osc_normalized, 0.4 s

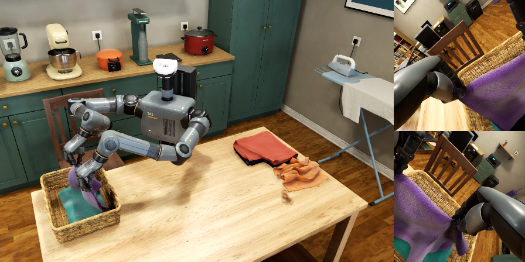R 603 -199 981, 4 -3 -100, 87 -49 5, 0, tips 15 37 124, 24 51 125, 6 51 125, -13 48 121. L 708 -61 978, 6 -3 -100, -82 57 -6, 0, tips 15 -39 124, 23 -46 123, 6 -54 127, -13 -48 121. Base. Camera 1531 722 1915, -80 -29 -53, -36 93 3

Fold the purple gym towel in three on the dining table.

[0.000, 0.000, 0.250, 0.000, 0.000, 0.000, 1.00, 0.000, 0.000, 0.000, 0.000, 0.000, 0.000, 0.000, 0.000, 0.000, 0.000, 0.000, 0.000, 0.002, 0.000, 0.246, 0.000, 0.000, 0.000, 0.99, 0.000, 0.000, 0.000, 0.000, 0.000, 0.000, 0.000, 0.000, 0.000, 0.000, 0.000, 0.000, 0.000, 0.000, 0.000]
